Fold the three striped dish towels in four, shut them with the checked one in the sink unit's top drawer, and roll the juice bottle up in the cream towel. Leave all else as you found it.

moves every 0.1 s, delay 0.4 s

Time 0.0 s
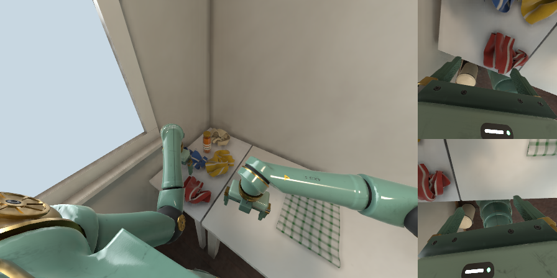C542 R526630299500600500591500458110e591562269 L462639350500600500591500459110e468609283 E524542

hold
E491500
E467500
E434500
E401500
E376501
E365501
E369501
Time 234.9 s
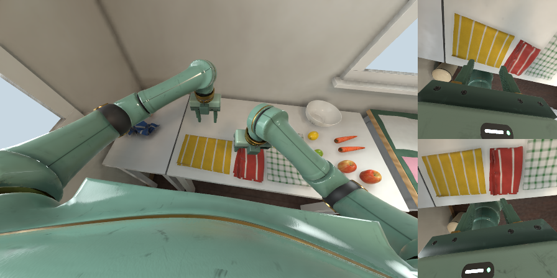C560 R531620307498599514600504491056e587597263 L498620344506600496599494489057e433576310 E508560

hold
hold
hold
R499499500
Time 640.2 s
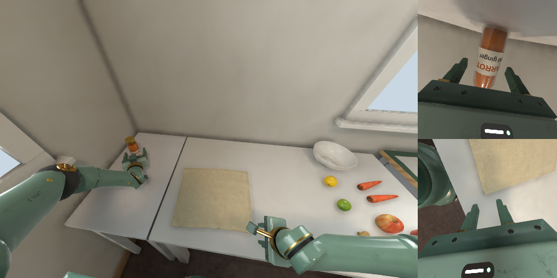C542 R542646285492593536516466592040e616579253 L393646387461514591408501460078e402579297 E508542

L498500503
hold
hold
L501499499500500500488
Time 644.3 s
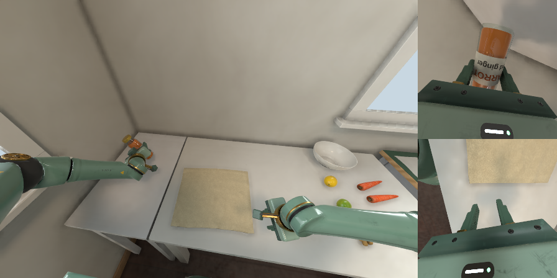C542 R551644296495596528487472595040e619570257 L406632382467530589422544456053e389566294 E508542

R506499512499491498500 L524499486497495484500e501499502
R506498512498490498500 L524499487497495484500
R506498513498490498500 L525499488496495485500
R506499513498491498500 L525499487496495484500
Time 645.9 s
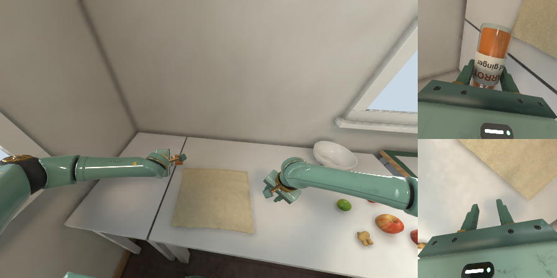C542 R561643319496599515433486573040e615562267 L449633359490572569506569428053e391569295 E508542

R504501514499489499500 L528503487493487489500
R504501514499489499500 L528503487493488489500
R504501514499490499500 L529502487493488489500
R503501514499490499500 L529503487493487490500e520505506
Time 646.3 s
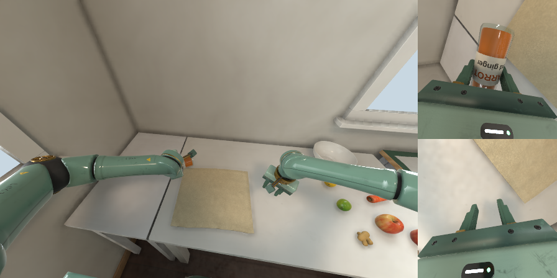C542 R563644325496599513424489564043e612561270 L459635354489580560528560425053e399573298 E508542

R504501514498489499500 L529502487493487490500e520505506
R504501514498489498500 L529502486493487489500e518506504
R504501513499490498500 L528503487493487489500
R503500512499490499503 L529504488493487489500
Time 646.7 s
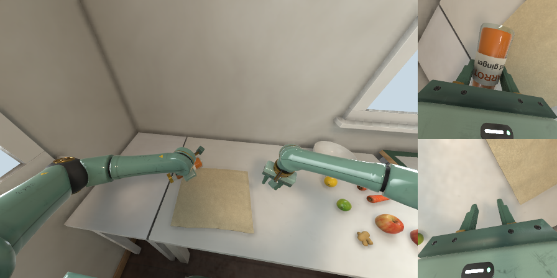C542 R565645331496599510414491551043e609562273 L472637349493587549551545427053e407577301 E508542

R502501510499492499500 L529506489493486492500
R501502509499494499500 L529508490494485494500
R500503508499494499500 L529510490494485496500
R500503507499494498500 L528510491494484496500
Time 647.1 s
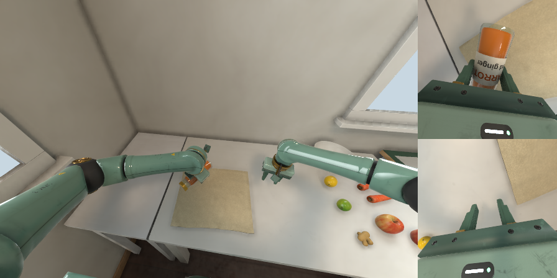C542 R567646338497600506406495535043e605563277 L486639343499593537573525436053e416580302 E508542

R500502506499494498500 L529510491494484495500
R500502506499494499500 L529511491494484495500
R500503506499495499500 L527511491494484496500
R500503505499495499500 L524511492494485496500
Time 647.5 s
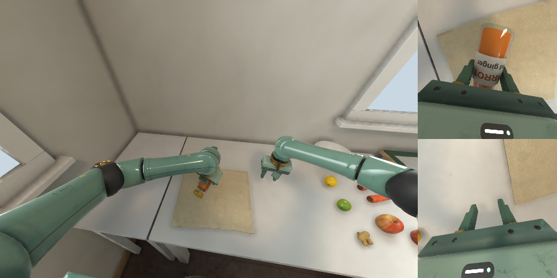C542 R567647342497600504404496526046e600564280 L496643339500596528586514451053e427584303 E508542

R500502503 L519512494496489497500
R499502502499499500500 L515514495499492498500
R498502500 L511515496500494499500
R498502499499500500500 L508515497499495499500
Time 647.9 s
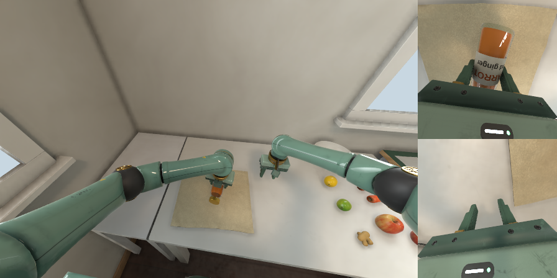C542 R567648345499600502401499517046e596566282 L510649335501598518597504475053e440587301 E508542

L504508498
hold
hold
hold
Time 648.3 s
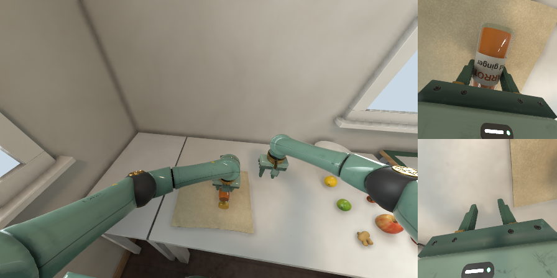C542 R567650346499600500401499515046e593567284 L516657333501599514599501487053e449589298 E508542

L499502500
L499506500
L500506499
L500503499
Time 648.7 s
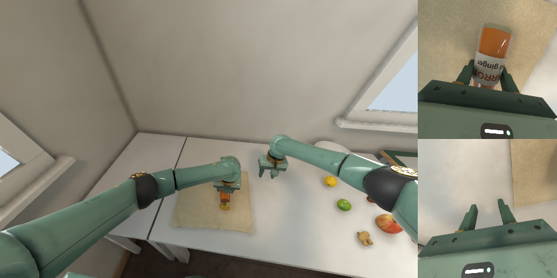C542 R567650346499600500401499515046e593567284 L517658333501599514599500488053e451590297 E508542

L500501499
L499500500500499500504
hold
L500500500500500500510
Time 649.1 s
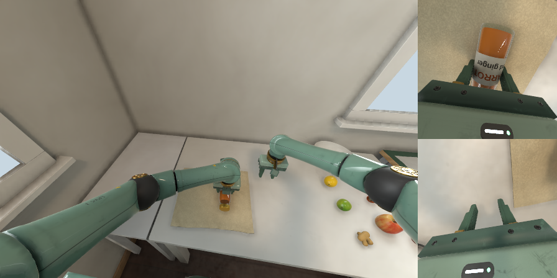C542 R567650346499600500401499515046e593567284 L517661333501599514599500488053e451591296 E508542

L500500499500500500503
hold
R500500500
L500500500500500500506
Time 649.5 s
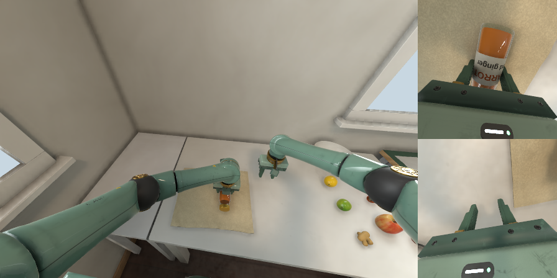C542 R567650346499600500401499515046e593567284 L516661333501599514599500489063e451591296 E508542

hold
L500499500
hold
L500499499500500500506
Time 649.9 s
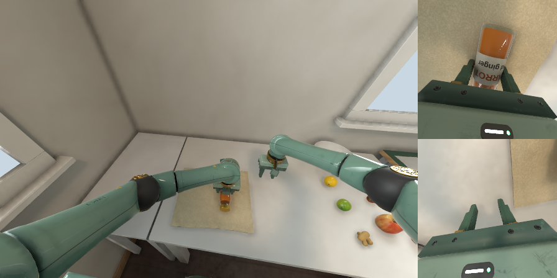C542 R567650346499600500401499515046e593567284 L516662333501599514599500489056e451591296 E508542

hold
hold
L499499500
hold
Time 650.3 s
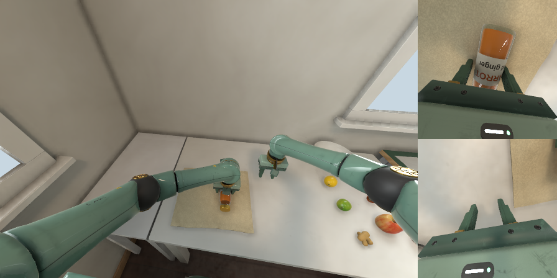C542 R567650346499600500401499515046e593567284 L517661333501599514599500489069e452591296 E508542

hold
hold
L500487497501500500504
L501474495
L503470493500500500497e493491509
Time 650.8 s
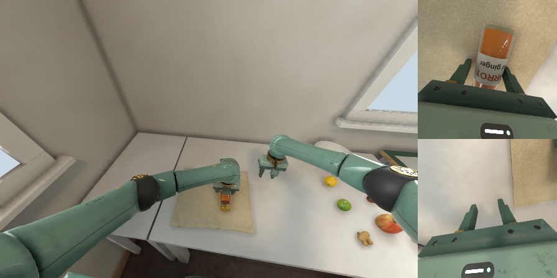C542 R567650346499600500401499515046e593567284 L516661333501599514599500489068e451591296 E508542

L507473489499500500493e498491508
L512478485499501500500e504493504
L517483481499501500495
R497500499 L521489477499501500500
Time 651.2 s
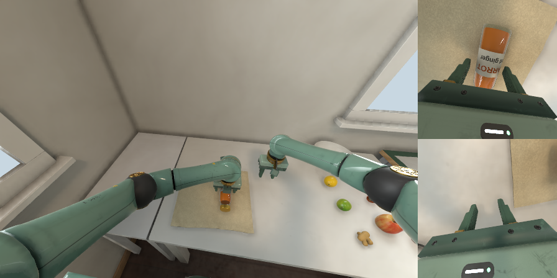C542 R567650346499600500401499515046e593567284 L517654332502599515599500489072e449590298 E508542

R494501499 L524495475498501500495
R489502500 L526501475498501501500
R484503500 L527506475499501501495
R480505500 L526510476499501500500
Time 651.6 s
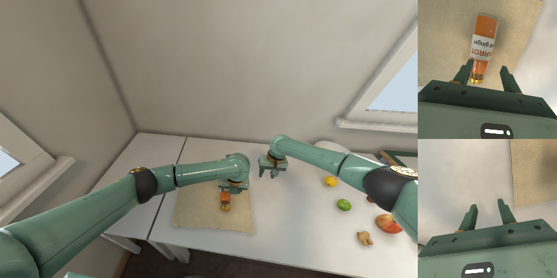C542 R567650346499600500401499515046e593567284 L522646325502599514599500488060e451587300 E508542

R478507500 L523513479499501500500
R478509501 L518515484
R478511500 L514517488500501499496
R479513500 L510518492
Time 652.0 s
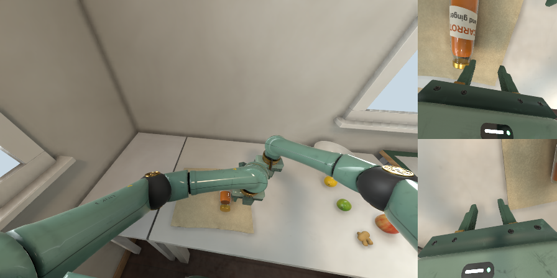C542 R561651346499600500401499515046e590568285 L534647314501599511599500486050e460588296 E508542

R481512500e482505504 L507518494
R489507500 L504511497
R496502500
hold
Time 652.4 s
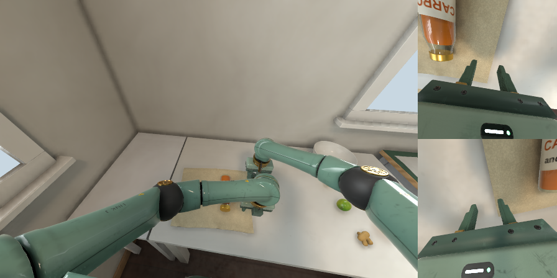C542 R552656346499600499401499515046e583571287 L541654308501599510599500485046e469589290 E508542

hold
hold
hold
R499507500501500503500 L502507499500500503500
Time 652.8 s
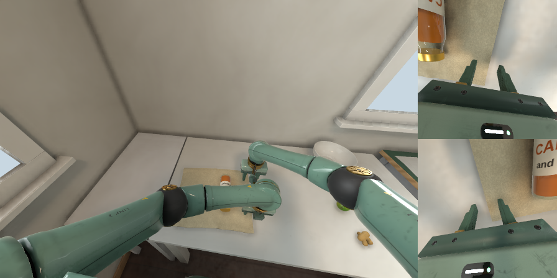C542 R548659346499600500401499515046e578573288 L542658307502599511599500485046e472590288 E508542

R498514500501500505500 L503514499501499506500
R498513499 L503512499
R499508500 L501507500
R499504500 L500504500
R499502500500500501491 L499503499500500500491
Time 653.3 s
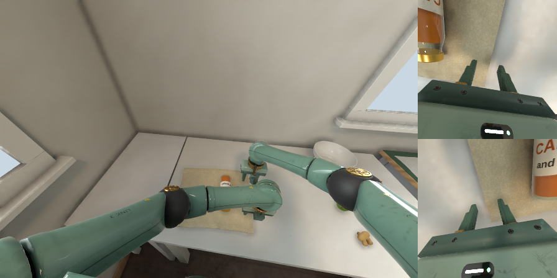C542 R548661346496600500401496515046e578573288 L543661307499599510599503485046e474590287 E508542

R498501500 L498501500
R496501500501500501492 L496500501500500501483
R495500500501500501500 L494500501501500502500
R495500500500500502492 L494500500501500502492
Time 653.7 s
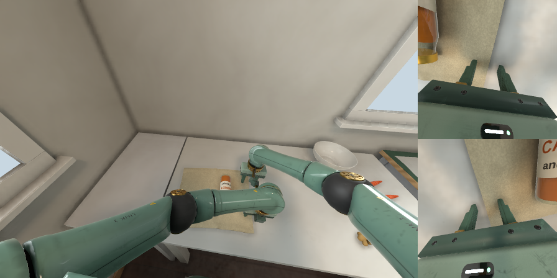C542 R547664346495600500401495515045e576576287 L544664307496599511599505486046e478589283 E508542

R495500501500500503500 L495500500500500502500
R495500501500500502493 L495501500500500503493
R495500500501500502500 L496500501
R495500500501500501493 L496501500500500501493
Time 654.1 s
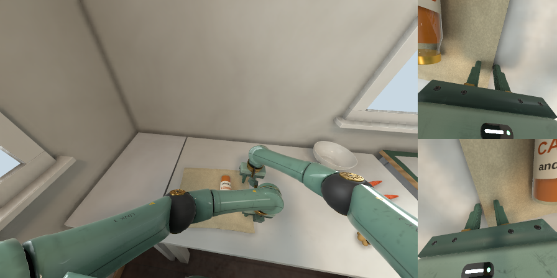C542 R545664347492600501401492515020e576577287 L542664307494599512599507486020e477590284 E508542

R495500501500500500493 L494501500500500500493
R494501501 L493501500
R495500500 L494501501
hold
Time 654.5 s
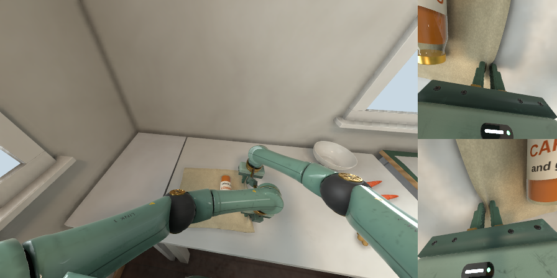C542 R543664347489599502402489515005e575577287 L540664307491599512598510486005e477590284 E508542

R500501500500500500490 L500501500500500500490
hold
hold
R499494500 L499495500
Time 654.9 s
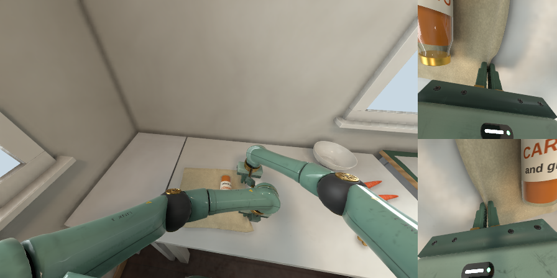C542 R541664347489599501402489515005e574577287 L538664308492599512598510486005e475591285 E508542

R498487500 L497488500
R495482501501500499500 L495483500500500499500
R493481500 L493482500500500498500e484499512
R491482500501500499500 L491483500500500498500
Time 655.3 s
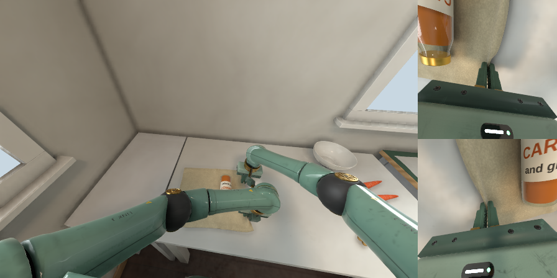C542 R541664347489599501402489515004e573577287 L538664308491599512598510486004e475591285 E508542

R491483501501500498500 L490484500500500497500
R490484502501500498500e498488506 L489485501500500497500
R488486501501499498500 L487486501500500497500
R486487501502499498500 L486487501501500496500
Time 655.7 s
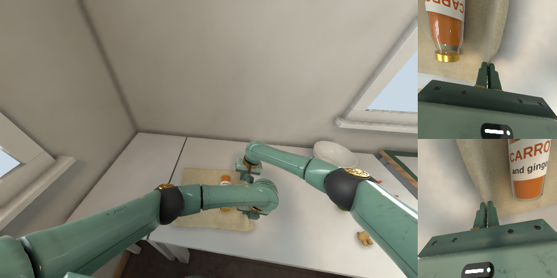C542 R539657347490599503402490515004e577574288 L535657308494599513599508486004e469591289 E508542

R484488501502500497500 L485489501501500495500
R483489502502500497500 L483490501500500495500
R483491502502500497500 L482492501500500496500
R483493502502499497500 L483494501501500496500
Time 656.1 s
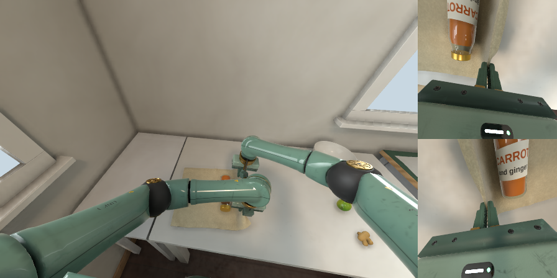C542 R534651348493600504401493514004e577569290 L530650308499599514599503486004e461591293 E508542

R484495502502500497500 L484495501501499495500
R485496501503500497500 L485496501500499495500
R486497501503499497500 L486498501500500496500
R487498501502499498500 L487499501500500496500
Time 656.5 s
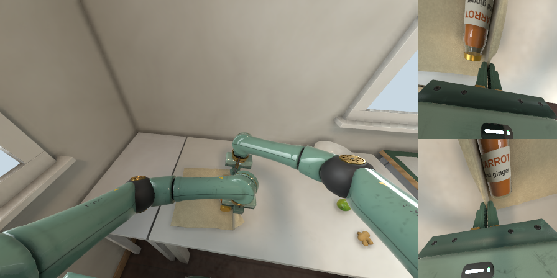C542 R527646349497600507401496514004e573567292 L523646309506599515599496486004e449592296 E508542

R488499501501500498500 L488499500500500497500
R489500501502500498500 L488500500501500497500
R489500501502500498500 L489500501501500497500
R490500501501500498500 L490500501500500497500
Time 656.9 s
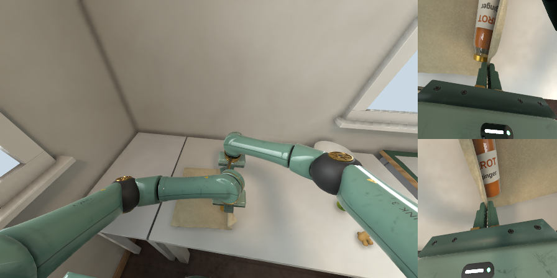C542 R521645349501599511401500513004e567566293 L517645310512598516599490486004e439593296 E508542

R490500501501500498500 L491500501500500497500
R491501501502500498500 L490501500500500497500
R491501500 L491502500500500497500
R492501501501500498500 L491501500500500497500
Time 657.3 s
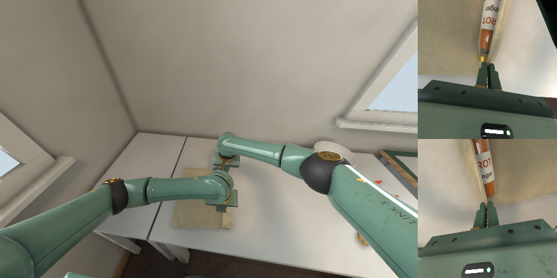C542 R516645350504599512401502513004e562566294 L512645311517597517598486486004e431594295 E508542

R491501501501500498500 L491501500500500497500
R492502501502499498500 L492502500500500497500
R492502500 L492503500501500498500
R493502501501500499500 L492503500501500498500
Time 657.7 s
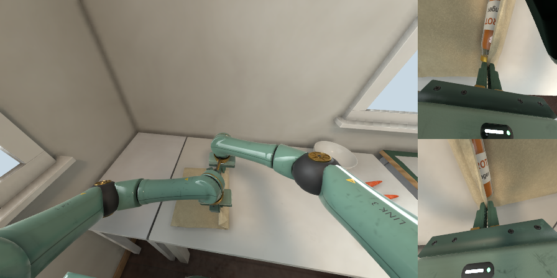C542 R512646350506599514401504513004e557567294 L508646311521596517597482487004e425594294 E508542

R492502501501500499500 L493502500500500498500
R493503501501500498500 L493503501500500498500
R494503500501500498500 L494503500500500498500
R495503500501500499500 L495503499500500498500
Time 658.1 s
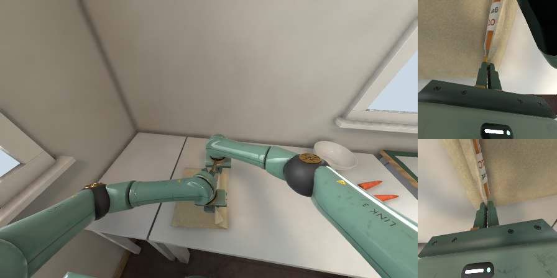C542 R509647351508598516401506512004e552567293 L504647311524595518597478486004e420595292 E508542

R496502500 L496503500
R497502500501500499500 L496502500500500499500
R498502500 L497502500
R498501500 L498501499500500499500
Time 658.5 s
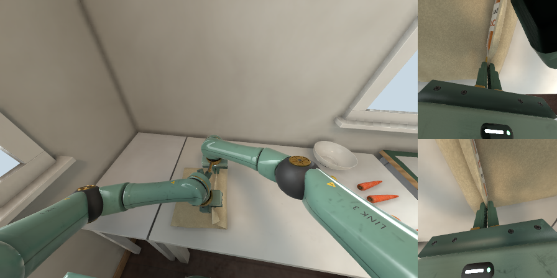C542 R506648351510598516401508512004e547568293 L501648312527595518596476486004e416595291 E508542

hold
hold
hold
hold
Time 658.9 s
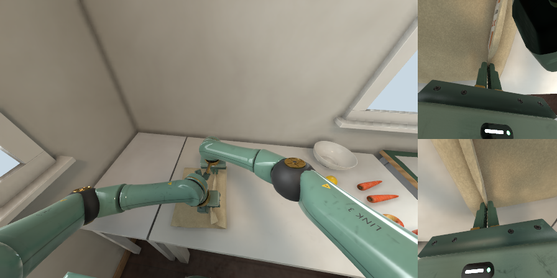C542 R505649351511598517401509512004e544569292 L500649312528594518596475486004e414595290 E508542

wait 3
R496500500501500501500 L496501499499500498500
R491501501502499502500 L491502500499500496500
R488503501503499502500 L488503500499500495500
R488505501503500501500 L488505501499501495500
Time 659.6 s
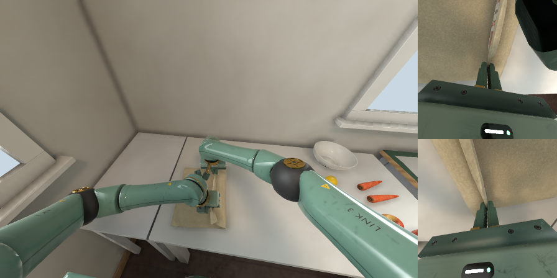C542 R504649351511598517401509512004e544569292 L500649312528594518596474486004e413595289 E508542

R490506501503500500500 L490505501499501495500
R492505501503500500500 L492505500500500495500
R494503501503500500500 L494504500500500496500
R496502501503500500510 L496502500500501498510
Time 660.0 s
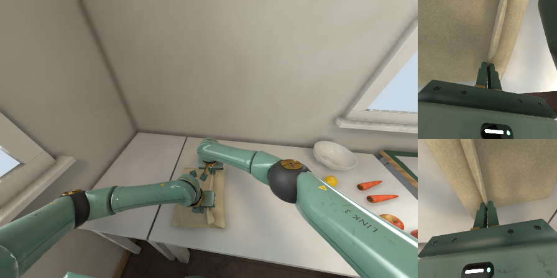C542 R501650352508598520401506512004e543570291 L496650312533593517594469486004e409595287 E508542

R497502501502500500507 L497501500499500499507
R497501500500500500503 L497500500499500499506
R496499499500500500500 L497500500
R496499500500499500505 L497499500500500500504
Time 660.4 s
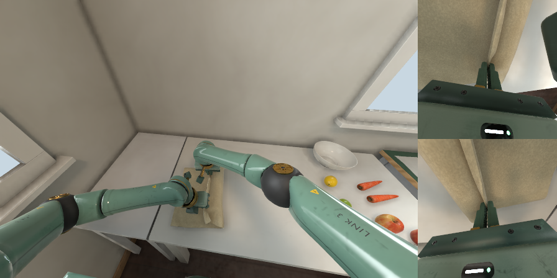C542 R497652352508597524401505512007e538571290 L493653313538591516592464486004e403594284 E508542

R498498500 L498498500
R499498500 L498497500
R499495500501500501500 L499495500501500502500
R499492500501500502500 L499492500501500504500
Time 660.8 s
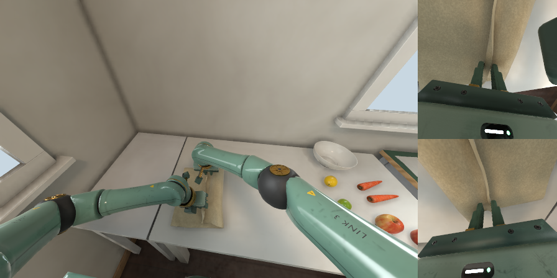C542 R496653352508597525401505512023e536572289 L492653313539591515592462486022e402594284 E508542

R501487500500500503500e515489508 L501487500501499506500
R502483499498500504505 L501483500501499508508
R505479498497502505500 L501480501501503510500
R509476497497503505505 L501478502501507511511
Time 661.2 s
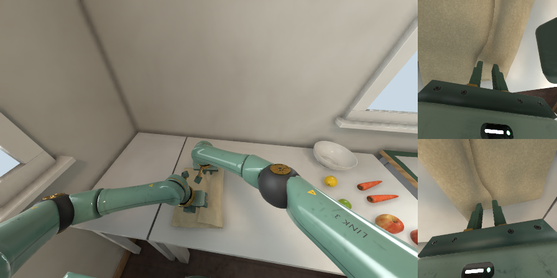C542 R495651353507597525401504512022e537571289 L491651313538591516592464486022e401593284 E508542

R511474496497504505500 L501477504501508512500
R511475496497504505500 L501478504500508511500
R507484497 L500485502500505507500
R502494499499501501500
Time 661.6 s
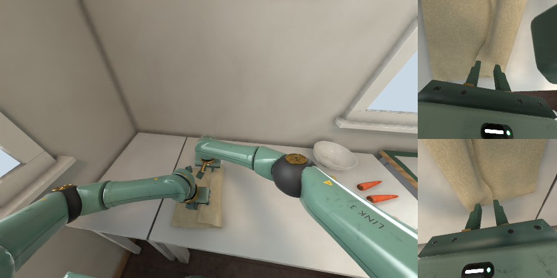C542 R497644352502597523401499513031e545567293 L491644313527595517596476483037e405591289 E508542

R499499499
hold
R503499499 L501499500500501501504
R514497495499505502500 L502499501500507502500
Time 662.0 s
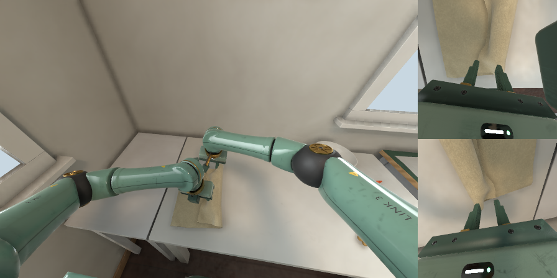C542 R500636351497598520402494517031e555562295 L491637314516597516596488474036e410586296 E508542

R527494491499509503500 L502499501501513503505
R534493489499511503500 L504499502501515504500
R535493487498512503500e540489497 L504499503501516505500
R535493486498513503500 L505499504501515504500
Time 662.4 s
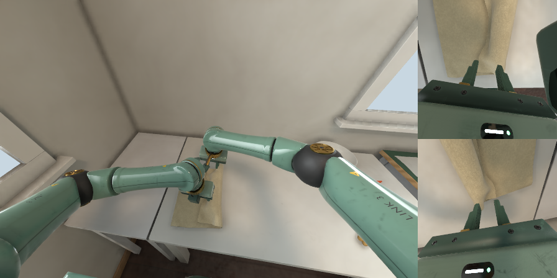C542 R501635351497598520402493518031e556561295 L491637315515598516596489473040e411586297 E508542

R535494485498513503500 L506500505501514504505
R536495483498514503500 L507500505500514503500
R536495482498514502503 L508500506500514503503
R536495482498514502500 L508500506500514503500
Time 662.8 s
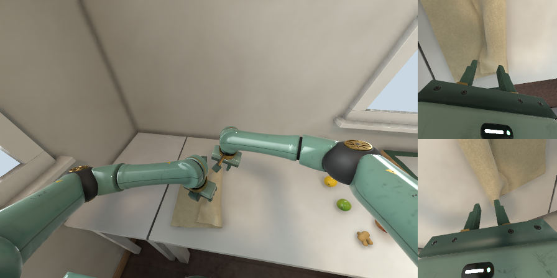C542 R515633346496598519407489535031e571558295 L493636316513598514587495451044e414584299 E508542

R536495482498514502500 L508501506500513503503
R536495482497514502500 L508500507500513503500
R536495482497514502500 L508500507500514503503
R534496482498514502500 L508501507500514503500
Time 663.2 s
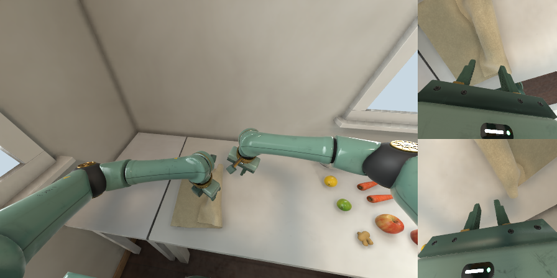C542 R530630339495598518416486553031e588555290 L496636318511599511575500434052e418583301 E508542

R533496481498514502500 L508501507500514503500
R530497480499515502500 L510502508499514503500
R528498480499516502500 L511503510499515503505
R525500479499516501503 L511503511499516502500
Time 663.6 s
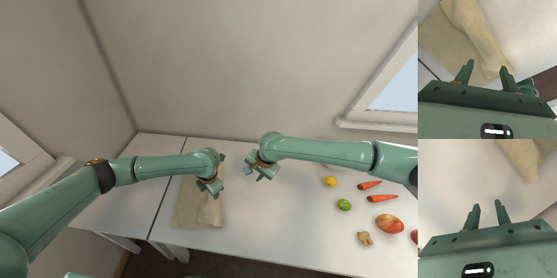C542 R543628332495599516428486567034e602552282 L499637321508599509562502422058e423582303 E508542

R524500479499516501500 L511503510499516502500
R523500478499516501500 L512504510499516502500
R523500479499516501500e516494479 L512504511499516503505
R522500480499516501500 L511504511499516503500
